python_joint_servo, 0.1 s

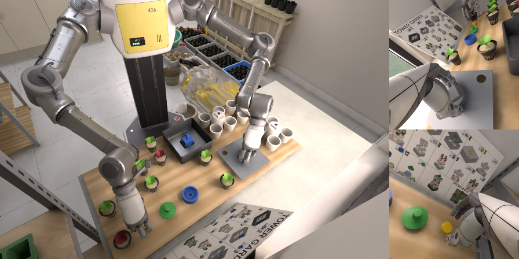R joints 73 42 -91 70 54 -41 62, 840 -224 69, 0 -1 -100, 100 4 0, 48, tips 13 19 134, 26 82 136, 7 83 135, -11 43 71. L joints 52 54 -63 92 64 -44 13, 723 242 51, 0 0 -100, -79 61 0, 46, tips 13 -19 134, 26 -81 135, 6 -82 135, -11 -43 66. Torso joints 698. Camera 1094 -166 795, -59 27 -76, 38 92 3
right.servo_j([1.273, 0.736, -1.584, 1.217, 0.948, -0.716, 1.090])
right.gripper.move(0.048)
right.move_thumb(0.013, 0.019, 0.134)
right.move_index(0.026, 0.082, 0.136)
right.move_middle(0.007, 0.083, 0.135)
right.move_ring(-0.011, 0.043, 0.071)
left.servo_j([0.904, 0.946, -1.098, 1.611, 1.116, -0.763, 0.230])
left.gripper.move(0.046)
left.move_thumb(0.013, -0.019, 0.134)
left.move_index(0.026, -0.081, 0.135)
left.move_middle(0.006, -0.082, 0.135)
left.move_ring(-0.011, -0.043, 0.066)
torso.move(0.698)

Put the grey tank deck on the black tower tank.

right.servo_j([1.272, 0.737, -1.583, 1.219, 0.947, -0.717, 1.091])
right.move_thumb(0.013, 0.018, 0.134)
left.servo_j([0.935, 0.980, -1.077, 1.672, 1.135, -0.812, 0.259])
left.gripper.move(0.032)
left.move_thumb(0.015, -0.045, 0.128)
left.move_index(0.024, -0.068, 0.132)
left.move_middle(0.006, -0.068, 0.131)
left.move_ring(-0.011, -0.044, 0.063)
